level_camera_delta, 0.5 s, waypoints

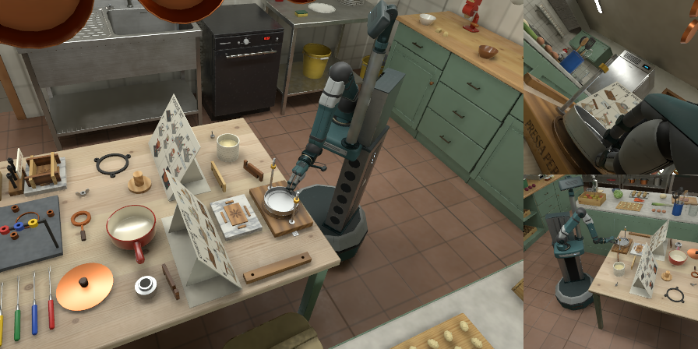R 226 1138 1142, -36 76 -55, -40 -65 -64, 0, tips 15 41 124, 21 56 125, 4 52 126. Base. Camera 1201, 6 68 73, 100 -8 0

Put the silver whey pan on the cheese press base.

R499513500499500500500t502517494i499488495m501489494 B500500500
